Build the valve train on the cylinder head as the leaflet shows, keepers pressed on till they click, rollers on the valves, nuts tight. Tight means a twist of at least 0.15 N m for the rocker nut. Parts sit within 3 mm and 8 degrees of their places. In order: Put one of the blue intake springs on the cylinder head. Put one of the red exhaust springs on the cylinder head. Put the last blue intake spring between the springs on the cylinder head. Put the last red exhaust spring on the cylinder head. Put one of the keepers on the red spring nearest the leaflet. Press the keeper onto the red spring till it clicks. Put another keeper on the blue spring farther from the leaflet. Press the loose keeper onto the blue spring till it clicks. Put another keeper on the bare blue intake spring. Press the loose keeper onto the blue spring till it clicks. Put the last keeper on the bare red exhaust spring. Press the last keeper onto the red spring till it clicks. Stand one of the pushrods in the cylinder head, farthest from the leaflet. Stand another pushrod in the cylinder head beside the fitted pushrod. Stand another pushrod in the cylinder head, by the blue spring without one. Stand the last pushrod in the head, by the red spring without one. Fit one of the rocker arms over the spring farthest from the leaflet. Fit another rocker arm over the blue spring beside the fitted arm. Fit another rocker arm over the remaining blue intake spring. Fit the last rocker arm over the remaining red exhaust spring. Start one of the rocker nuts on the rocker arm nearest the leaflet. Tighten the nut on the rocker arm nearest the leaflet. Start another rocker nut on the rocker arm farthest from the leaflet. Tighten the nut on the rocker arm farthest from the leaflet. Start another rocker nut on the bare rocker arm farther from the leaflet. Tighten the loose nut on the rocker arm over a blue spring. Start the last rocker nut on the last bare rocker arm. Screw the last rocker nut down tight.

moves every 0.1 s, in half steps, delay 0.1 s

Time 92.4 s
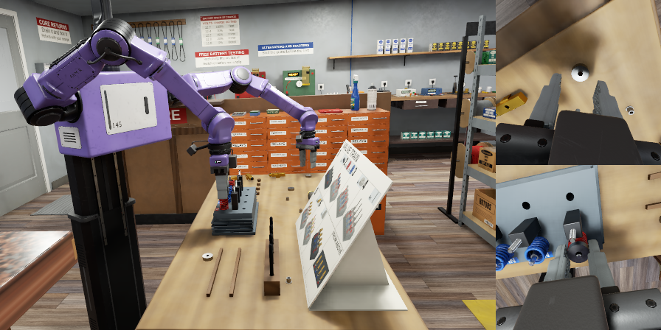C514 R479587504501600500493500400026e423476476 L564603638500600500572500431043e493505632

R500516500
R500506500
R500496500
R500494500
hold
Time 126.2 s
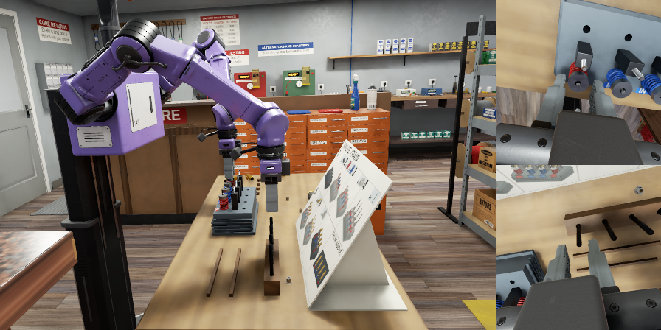C514 R514582461500600500494500400026e444481452 L482584549500600500493500400033e467470607

L500500500500500500480
hold
hold
hold
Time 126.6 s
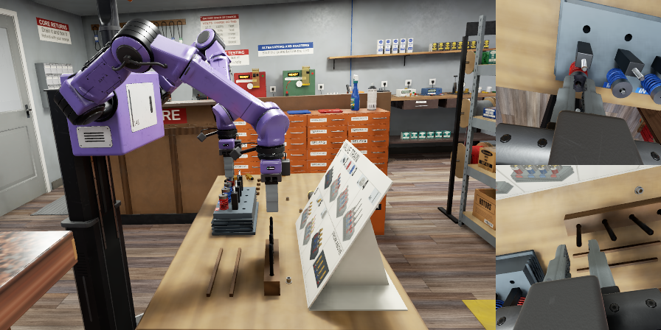C514 R514582461500600500494500400026e444481452 L482584549500600500493500400013e467470607

L500504500
L500512500
L500518500
L500520500
L500518500
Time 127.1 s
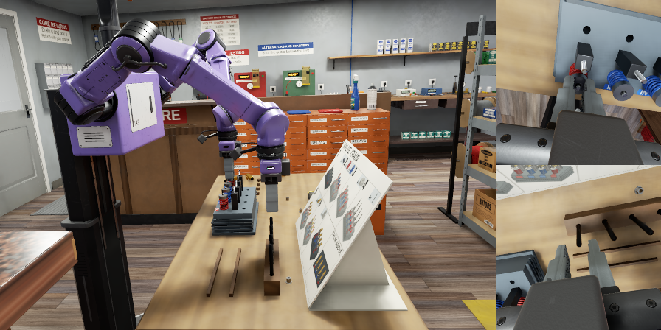C514 R513582461500600500494500400026e444481452 L482586548500600500493500400013e468471606

L500522500
L501522502
L501522502
hold
hold
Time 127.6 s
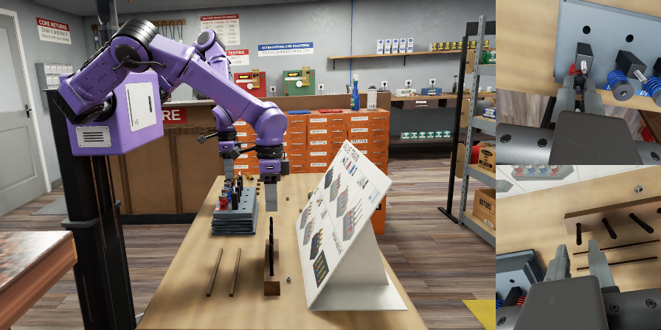C514 R513582461500600500494500400026e444481452 L482586548501600500493500400013e468471606

R504510499 L503506501
R504518499 L502490503501498502500
R503528498 L501476519501492502500e485478520
R502534499 L499464544500486500529e477464540
R498536501 L494468579499474498500e472460562
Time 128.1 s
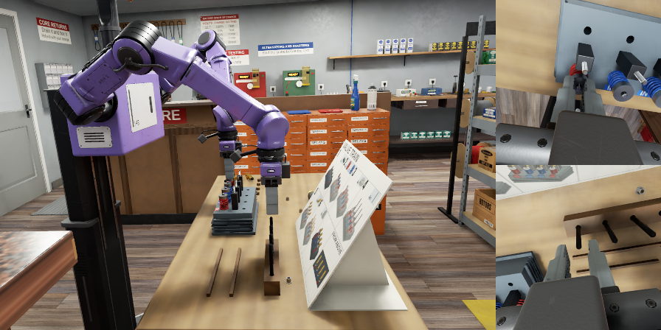C514 R514585461500600500494500400026e445483452 L482584550500600500495500400013e466469609

R497536502 L491484608500466500500e471464578
R499532503 L492502627500458500500e470472581
R501528502 L494514633500456500500e469478579
R502518499 L494520633500456500500e469482575
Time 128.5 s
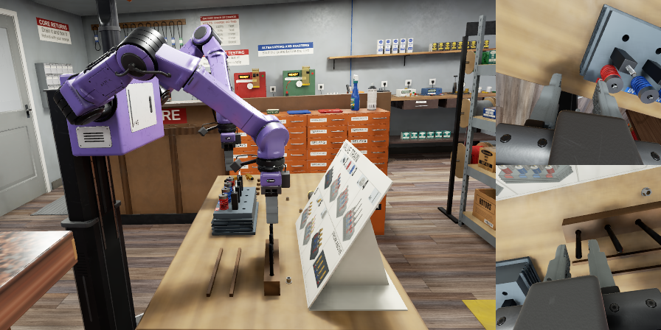C514 R513590461500600500493500400026e446486453 L481581564500600500511500401042e463464618

L492522634501456502500e467486573
L492524634501456502500e468492567
R498500501500500500474 L492526634503456501500
L492530634503456501500
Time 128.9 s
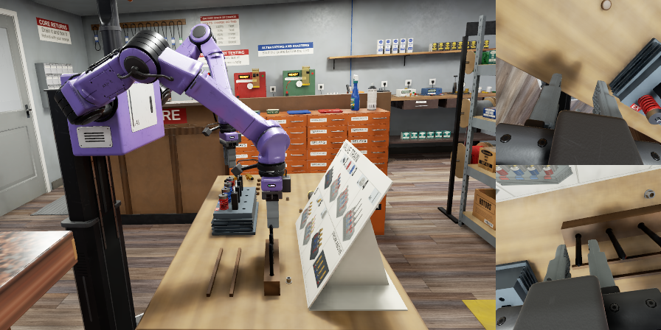C514 R514593461500600500494500400026e447487453 L480585589500600499539499408042e456462634

L492534634503458501500
L494538633502458499500e474506551
L494540630502458499500e478510546
L493544625502458499500e485516542
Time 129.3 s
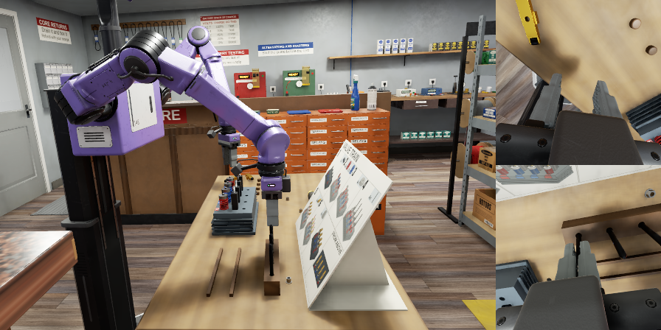C514 R513593461500600500494500400007e447487453 L479591611500600499560499420042e452463644

L495546617503462501500e493522539
L495546593503470501500e505524528
L498540564503480501500e512522514
L499526534e512514504
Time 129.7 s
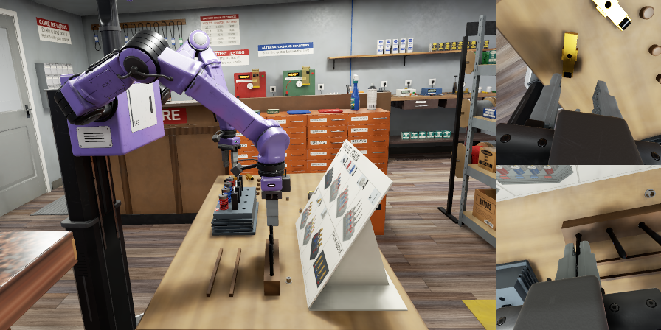C514 R513592461500600500494500400007e447487453 L478598629500600499575500434042e451467650

Le509506499
hold
hold
hold
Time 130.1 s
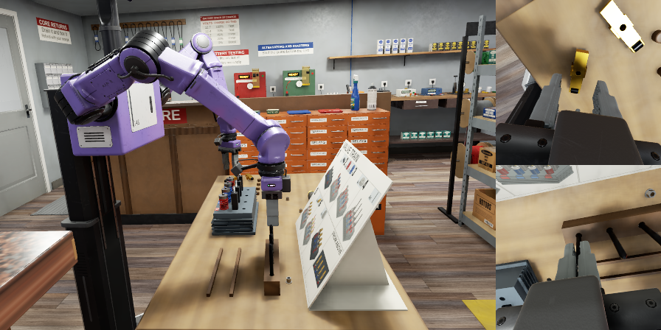C514 R513593461500600500494500400007e447487453 L478601632500600500577500436042e452468650

R500486500
R500468500
R502440503
R502422513
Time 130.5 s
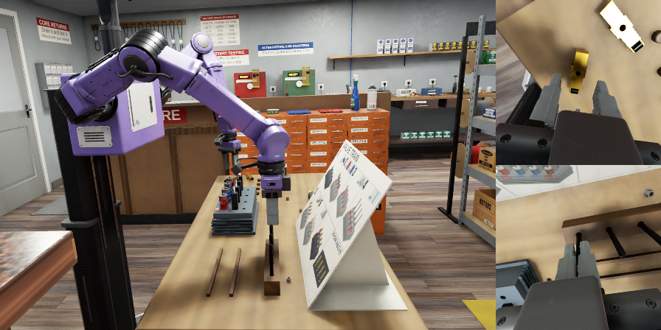C514 R514590461500600500494500400007e446485453 L478601632500600500577500436042e452468650

R508422543
R514436578e502468535
R518452609e515476550
R517464621e521480559
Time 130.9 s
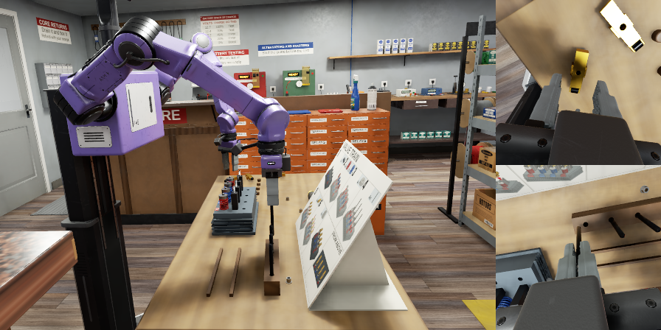C514 R515579467500600500494500400007e444479456 L478601632500600500577500436042e452468650

R513468629e521480566
R504472630e519482567
R498476632
R491478632
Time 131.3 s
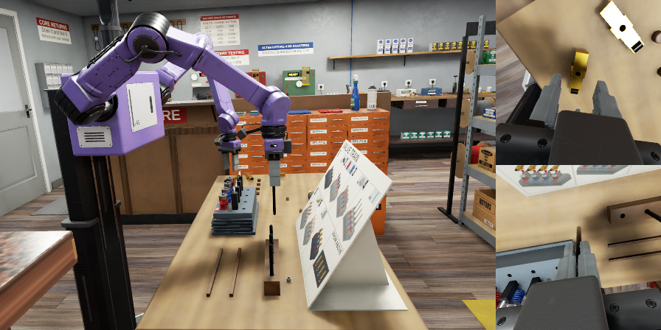C514 R517573490500600500493500400007e448475469 L478601632500600500577500436042e452468650

R484482632
R476484632
R467486629e502482567
R459490627e498484564
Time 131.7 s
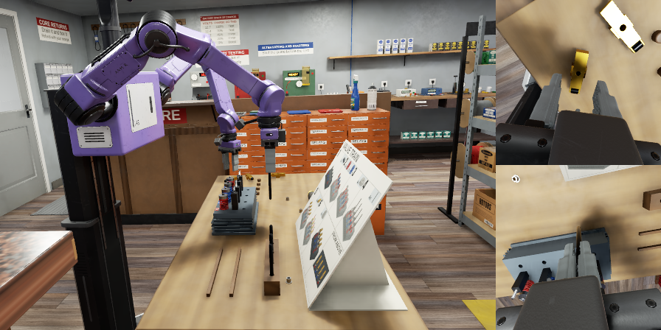C514 R514569512500600500494500400007e450472481 L478601632500600500577500436042e452468650

R452492625e495484564
R447496621e492486566
R442502617e490486567
R441508608e490490563
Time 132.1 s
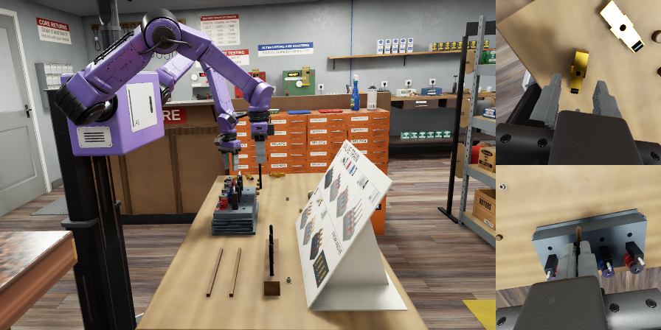C514 R507568533500600500493500400007e448469492 L478601632500600500577500436042e452468650

R451514584e493496551
R463520556
R480516528
hold
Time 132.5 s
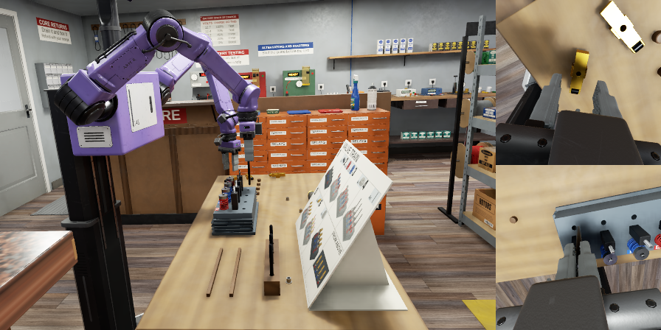C514 R499571547500600500494500400007e448469500 L478601632500600500577500436042e452468650

hold
hold
hold
R500506500
R500512500
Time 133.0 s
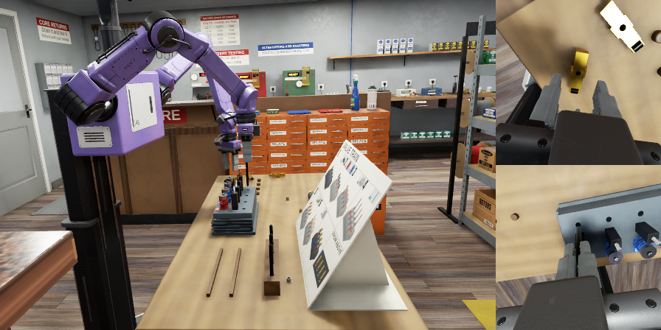C514 R498571547500600500494500400007e448469500 L478601632500600500577500436042e452468650

R500520500
R500524500
R500532500
R500538500
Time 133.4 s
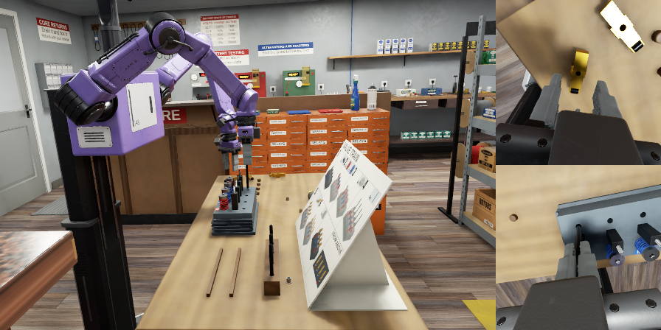C514 R498575547500600500494500400007e449471501 L478601632500600500577500436042e452468650

R500544500
R499548498
R499550498
R499548498
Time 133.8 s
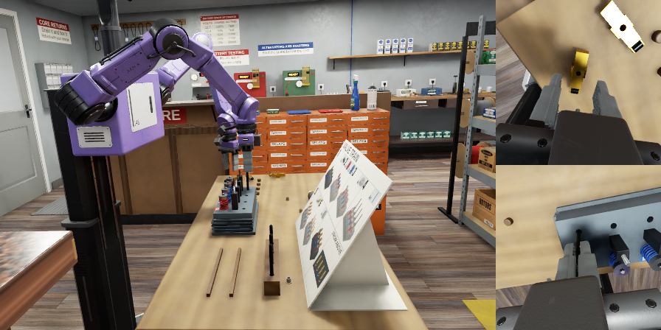C514 R498582547500600500494500400007e451475503 L478601632500600500577500436042e452468650

R500540500e514526503
R498532501e512522497
R500520500e510516493
hold
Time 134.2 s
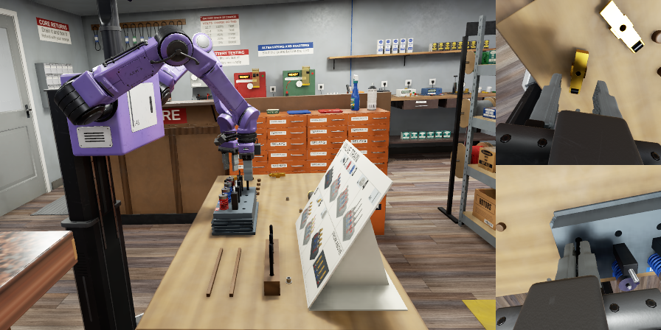C514 R498589547500600500494500400007e453479503 L478601632500600500577500436042e452468650

hold
hold
R500500500500500500511
hold
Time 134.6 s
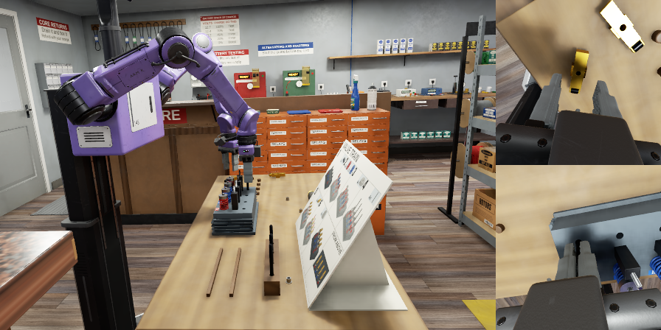C514 R498590547500600500494500400007e453479503 L478601632500600500577500436042e452468650

hold
hold
R500498500
R500484500
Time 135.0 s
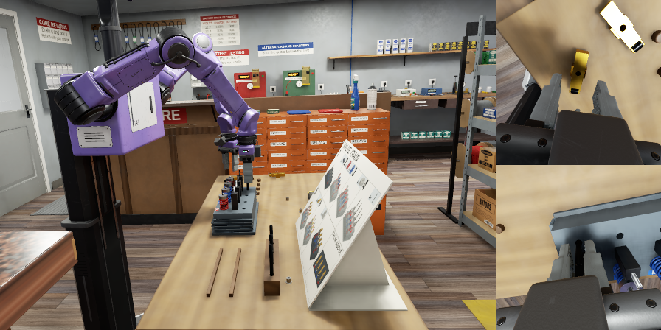C514 R498590547500600500494500400018e453479503 L478601632500600500577500436042e452468650

R501466497
R502450482
R505442458
R509450421
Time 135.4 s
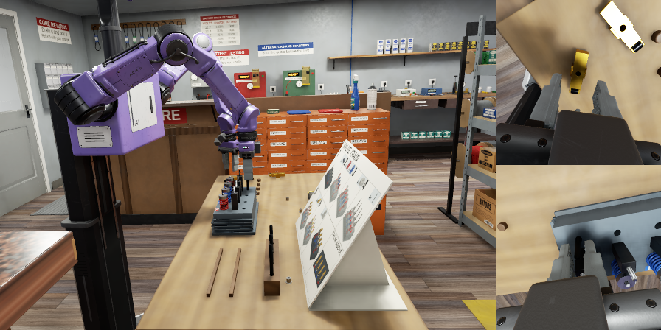C514 R498584546500600500494500400018e451475500 L478601632500600500577500436042e452468650

R516462392500500500508
R519474371e487478410
R521482364e487486407
R520488363e486494408
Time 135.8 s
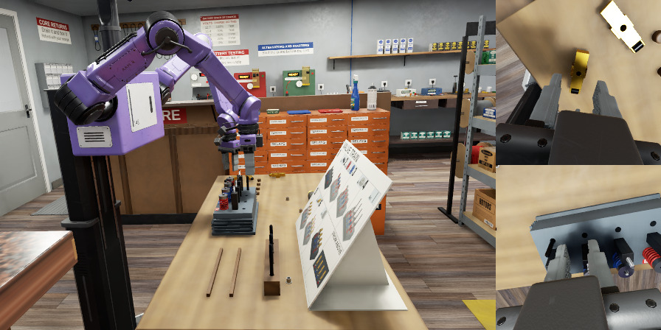C514 R501578529500600500494500400026e449470486 L478601632500600500577500436042e452468650

R520492363e484498412
R519494361e481502416
R519496361e481506419
R519498361e479510423
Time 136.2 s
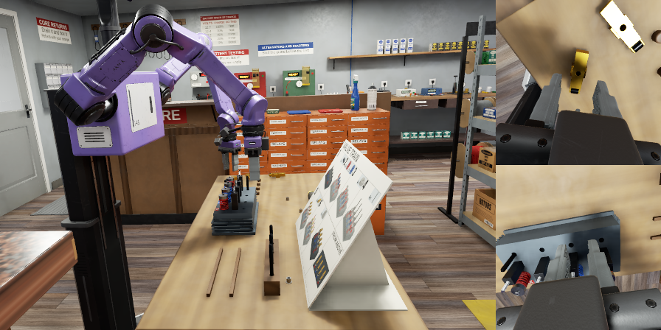C514 R504576506500600500494500400026e446470471 L478601632500600500577500436042e452468650

R520500363e481516426
R520502363e480522429
R520504363e481526433
R520506363e482530437
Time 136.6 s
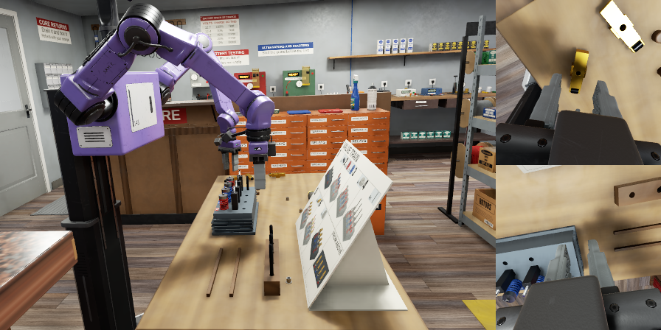C514 R508576483500600500494500400026e443473459 L478601632500600500577500436042e452468650

R519510361e485534442
R520514366e488538447
R517522372e494542456
R515526401e499540467
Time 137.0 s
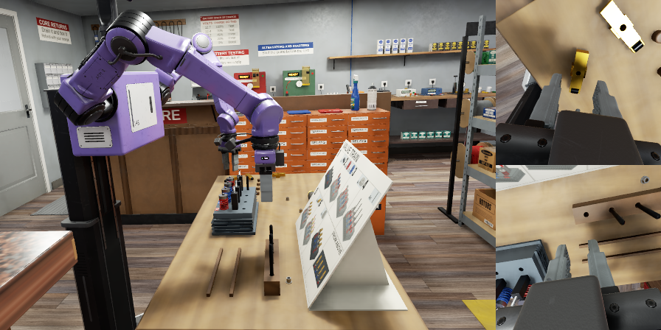C514 R511578460500600500494500400026e440480450 L478601632500600500577500436042e452468650

R509526431
R505518465
hold
R501502497
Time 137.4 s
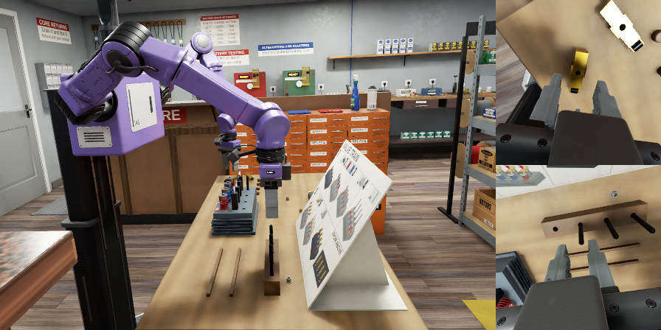C514 R513582449500600500494500400026e441484447 L478601632500600500577500436042e452468650

R500500500
hold
hold
R500508500
R498516501
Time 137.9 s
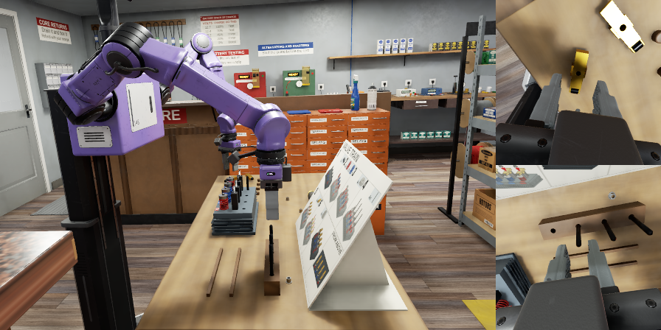C514 R513582449500600500494500400026e441484447 L478601632500600500577500436042e452468650

R498528501
R500534500
R500538500
R500540500
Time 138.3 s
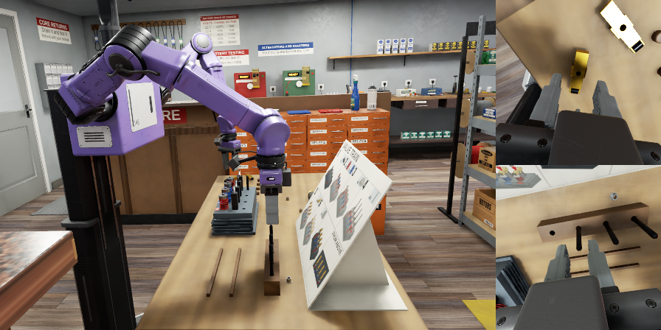C514 R513586449500600500494500400026e442487447 L478601632500600500577500436042e452468650

R500534500
R500528500
R500516500
hold
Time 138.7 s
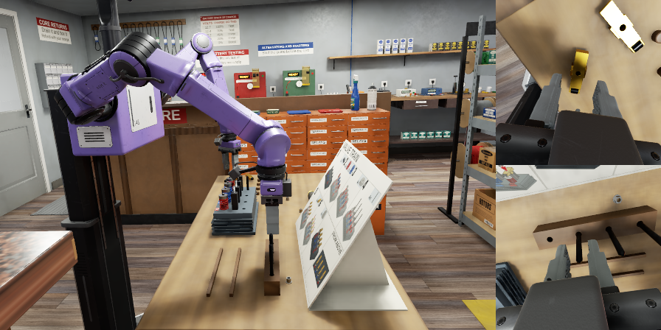C514 R513592449500600500494500400026e444489447 L478601632500600500577500436042e452468650

hold
R500500500500500500474
hold
R500500500
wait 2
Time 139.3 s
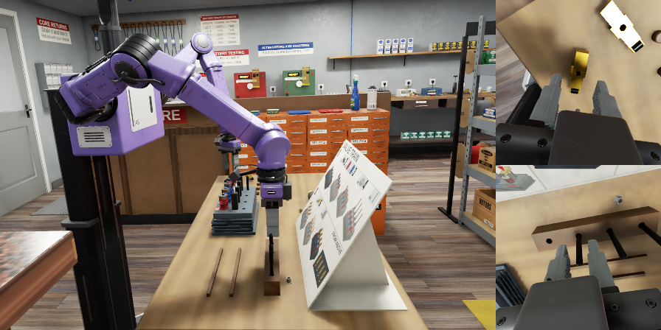C514 R513593449500600500494500400026e444489448 L478601632500600500577500436042e452468650

hold
hold
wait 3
R500482500
R500462500
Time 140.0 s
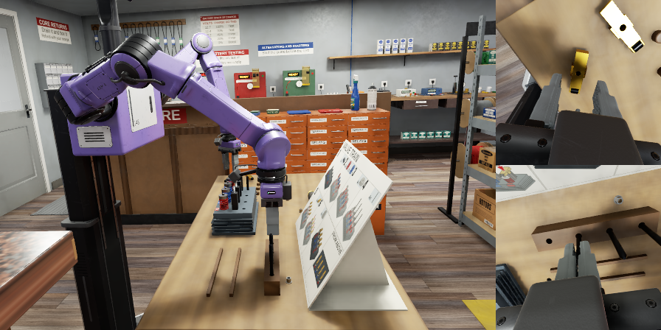C514 R513592449500600500494500400007e444489448 L478601632500600500577500436042e452468650

R501434509
R503420522e481458504
R511422555e492458520
R516434595e506462537
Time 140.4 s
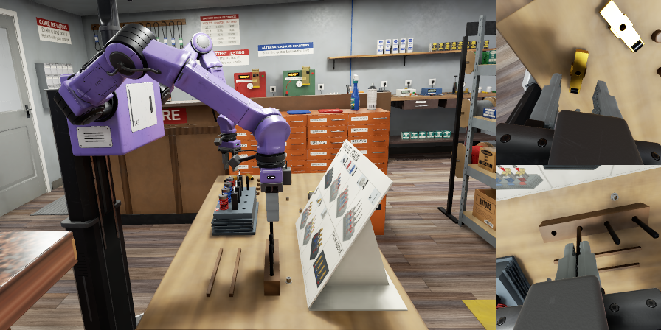C514 R513581452500600500494500400007e441483448 L478601632500600500577500436042e452468650

R518452623e520466554
R516462637e524468564
R508470640e522470565
R499472641e519472567
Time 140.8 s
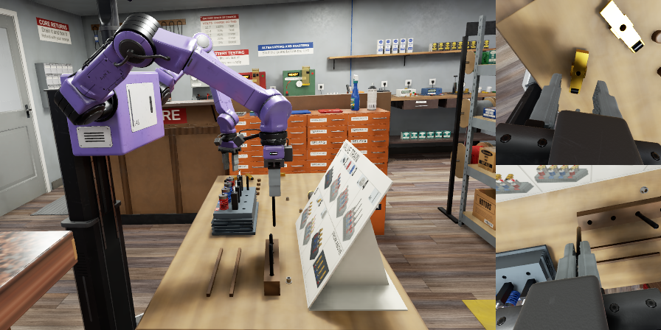C514 R516574470500600500494500400007e444478455 L478601632500600500577500436042e452468650

R487476642e515472568
R480480642e510472568
R471482643e507470568
R463486641e503472568
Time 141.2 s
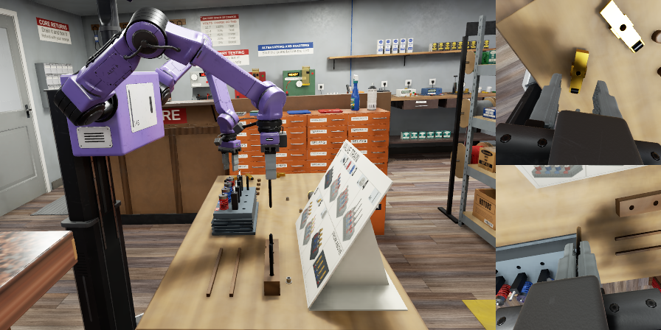C514 R514570496500600500494500400007e447472470 L478601632500600500577500436042e452468650

R454490638e498470569
R445494632e496474568
R437498628e493474568
R435506617e493480565
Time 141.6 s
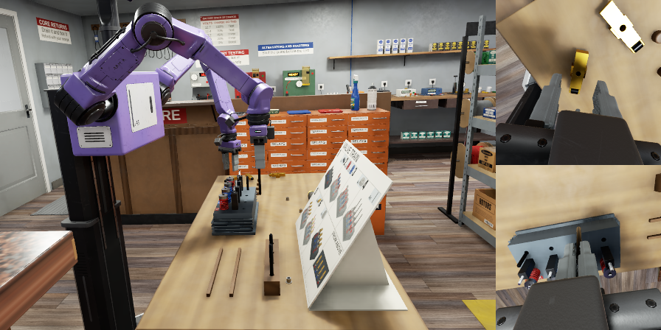C514 R505569519500600500494500400007e446467481 L478601632500600500577500436042e452468650

R444514592
R459520564
R476518533
R490510514
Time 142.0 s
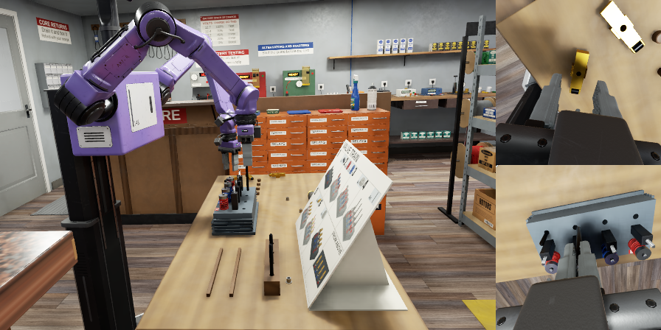C514 R498571532500600500494500400007e446466489 L478601632500600500577500436042e452468650

hold
hold
hold
R500504500
R500512500
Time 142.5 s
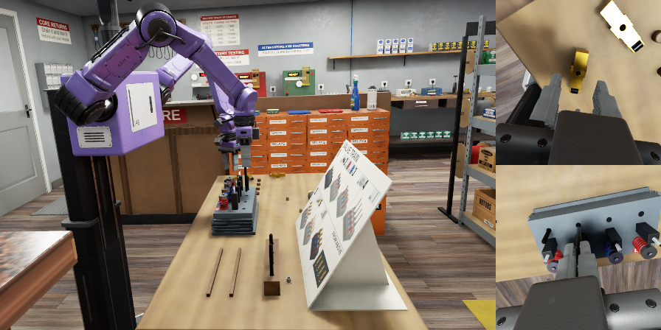C514 R497572532500600500494500400007e446466489 L478601632500600500577500436042e452468650

R500518500
R500524500
R500532500
R499540498
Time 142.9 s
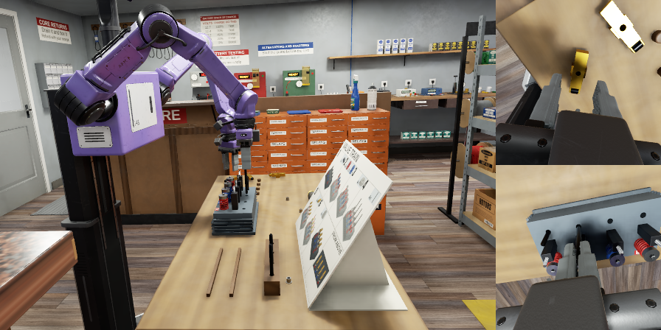C514 R497575532500600500494500400007e447468490 L478601632500600500577500436042e452468650

R499546498
R500550500
R500548500
R500546500
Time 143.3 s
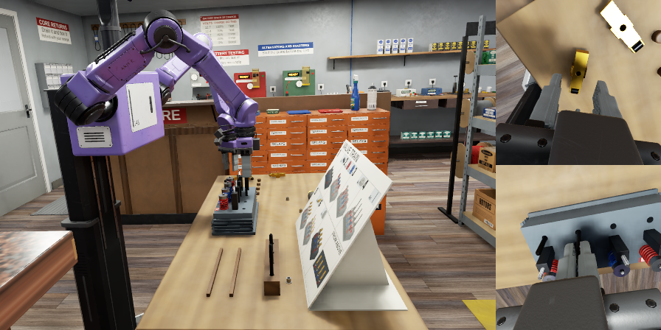C514 R497582532500600500494500400007e450472493 L478601632500600500577500436042e452468650

R500540500
R500532500
R500520500
hold
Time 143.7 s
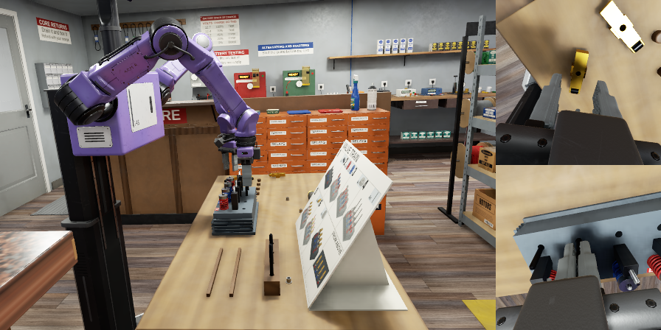C514 R497589532500600500494500400007e452475494 L478601632500600500577500436042e452468650

hold
hold
R499500498500500500511
hold
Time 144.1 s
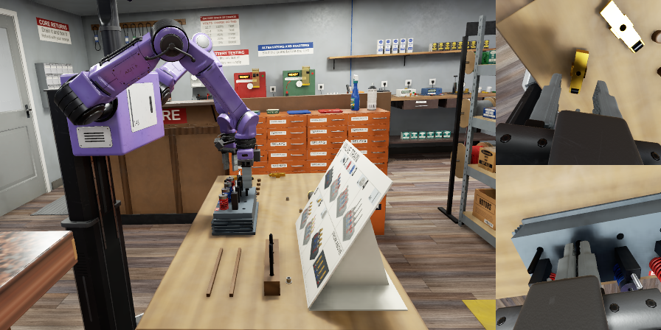C514 R497590532500600500494500400008e452475494 L478601632500600500577500436042e452468650

hold
R500500500
R500492500e500498493
R500476500e493488490
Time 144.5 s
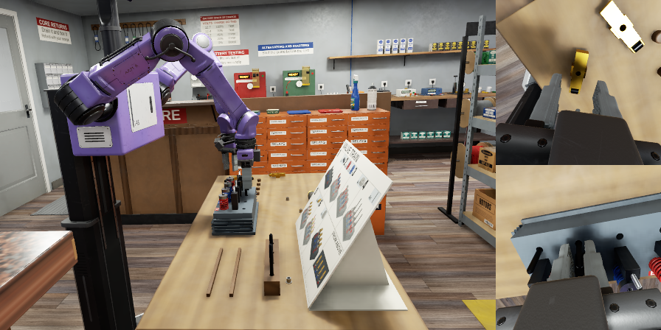C514 R497590532500600500494500400018e452475494 L478601632500600500577500436042e452468650

R502458492e486478480
R504444473e480468470
R508444444e478468450
R514454411e478472433
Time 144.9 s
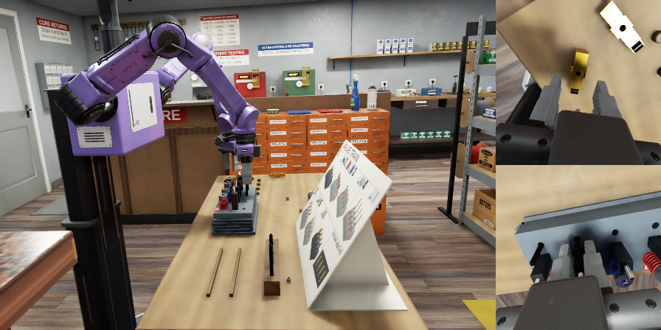C514 R498583530500600500494500400018e449471489 L478601632500600500577500436042e452468650

R518468384500500500508e479482420
R520478370e479490415
R520486366e479498415
R520490366e478504418
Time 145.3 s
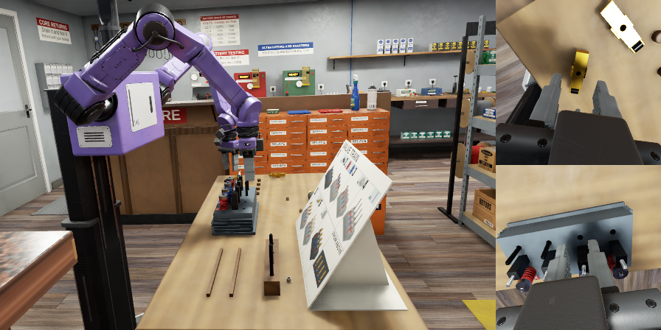C514 R500578514500600500494500400026e447468479 L478601632500600500577500436042e452468650

R520492366e479510420
R520494366e477514424
R520496366e478518428
R519500364e478522433
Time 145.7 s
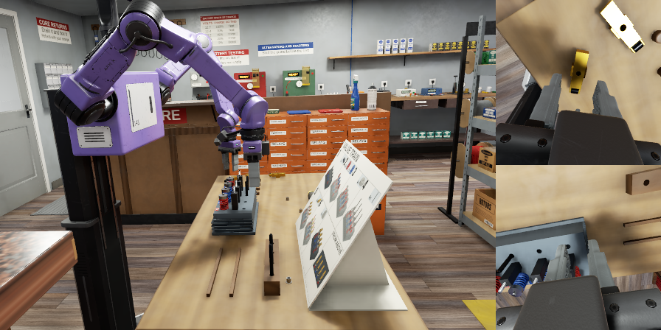C514 R504576489500600500494500400026e442470462 L478601632500600500577500436042e452468650

R520500363e481526436
R519504364e484530441
R520506366e486534444
R520508366e487538449
